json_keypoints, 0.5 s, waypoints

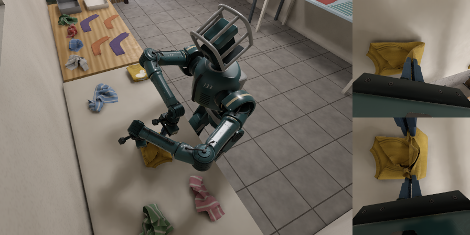R 373 74 964, 26 -20 -94, 13 -96 24, 5. L 485 68 965, -14 -31 -94, -21 -92 34, 4. Base. Camera 602 683 1879, -29 -57 -77, -90 44 1
{"right": {"points": [341.2, 97.9, 1077.1, 371.3, 86.4, 960.9, 374.5, 62.2, 966.8]}, "left": {"points": [501.9, 105.6, 1077.3, 482.8, 56.8, 968.6, 488.0, 79.2, 960.4]}, "base": [0.0, 0.0, 0.000]}

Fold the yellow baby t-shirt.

{"right": {"points": [343.3, 137.3, 1050.0, 371.5, 120.6, 934.0, 377.3, 98.3, 941.1]}, "left": {"points": [509.8, 150.3, 1045.4, 484.2, 93.4, 942.3, 490.5, 113.0, 932.4]}, "base": [-0.2, 0.0, 0.000]}
